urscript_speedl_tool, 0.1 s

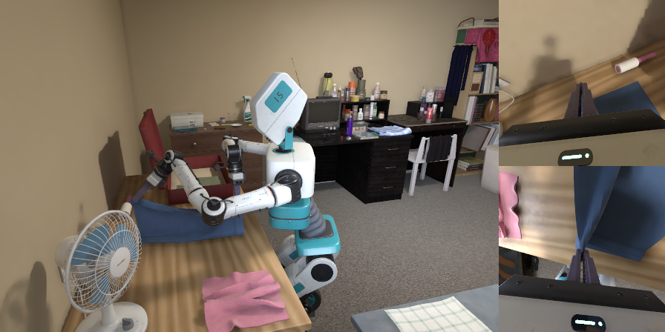R -64 661 1286, 6 97 -24, -23 25 94, 6. L -498 572 1217, -71 71 4, 5 0 100, 4. Base. Camera 783, -1 34 94, 100 2 0

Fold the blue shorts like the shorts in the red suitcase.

speedl(in_tool([-0.003, 0.049, 0.020, 0.16, 0.00, 0.00]), a=5) # right
rq_move(247) # right
speedl(in_tool([-0.035, 0.070, 0.062, -0.04, 0.03, 0.07]), a=5) # left
rq_move(243) # left
set_base([0.000, 0.000, 0.00])
